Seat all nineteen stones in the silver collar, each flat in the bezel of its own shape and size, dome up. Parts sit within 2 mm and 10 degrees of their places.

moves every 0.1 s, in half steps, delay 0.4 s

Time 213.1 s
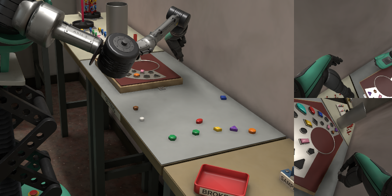C525 R533623603538591516463499593002t515533624i516555626m507544569r490541561l478540556e485588503 L508550635500600500408500461096t515512623i521394624m504394625r488393622l472396602e424549661

R389510525499506502500
R392512524501506503500
R401514523501506503500
R420518518
R445516515500502500500
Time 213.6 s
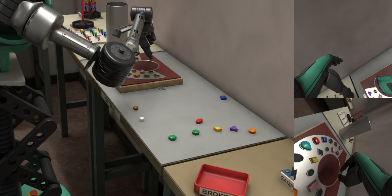C525 R505624609539591514469499595002t515533624i516555626m507544569r490541561l478540555e483593499 L508550635500600500408500461096t515512623i521394624m504394625r488393622l472396602e424549661

R472512506
hold
hold
hold
hold
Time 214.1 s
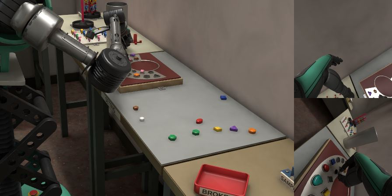C525 R485628614539591513472498596002t515533624i516555626m507544569r490541561l478540555e479599502 L508550635500600500408500461096t515512623i521394624m504394625r487393622l472396602e424549661

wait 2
R497504501498502499500
R497510503
R497516503497500501500
R499516502
hold
R500504500
